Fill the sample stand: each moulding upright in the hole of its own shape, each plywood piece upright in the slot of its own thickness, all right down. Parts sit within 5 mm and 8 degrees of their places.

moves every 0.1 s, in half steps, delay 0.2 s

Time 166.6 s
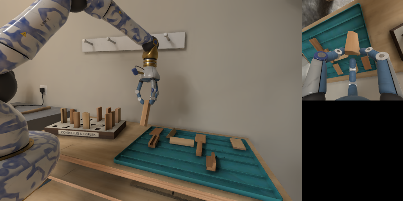C509 R491527412502598482472518594031t500472646i523515646m486508644e430440374

R395476572511542485500
R392476569511542485500
R390474563512540487500
R387476558512540487500
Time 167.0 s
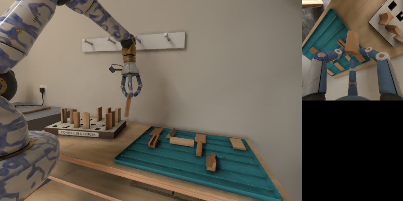C509 R467521430511599488507512599032t500472646i523514646m486508644e414434375

R386476554512538487500
R384476550513536488500
R383480547513534490500
R382492543513530490500
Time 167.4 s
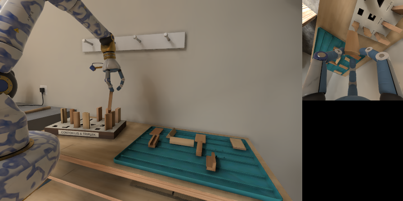C509 R446517442518598491532502595032t500472646i523514646m486508644e405433374

R380508539512528491500
R386534533510524494500
R399562527509520496500
R426588519
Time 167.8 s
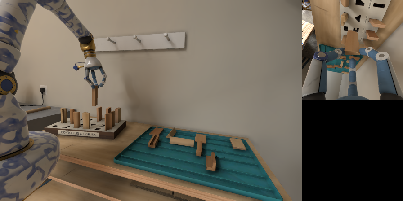C509 R421515451525597496552491585032t500472646i523514646m486508644e397433376

R451602511
R476588505
R492562501
R499532498
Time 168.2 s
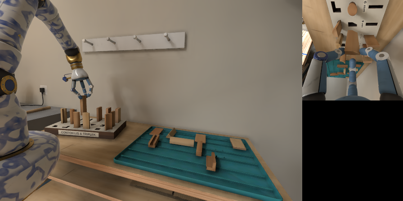C509 R404532456527596497559486579032t500472646i523514646m486508644e390437384

hold
R500500500
hold
hold
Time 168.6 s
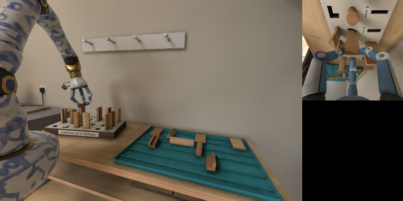C509 R403541456526596497559486580032t500472646i523514646m486508644e390439387

R502502499500498500500
R502506499500496500500
R500508500
R500510500
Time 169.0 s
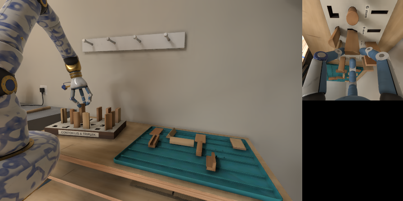C509 R403541456526597498558486580032t500472646i523514646m486508644e390439387

R500508500
R500506500
R500506500
R500506500
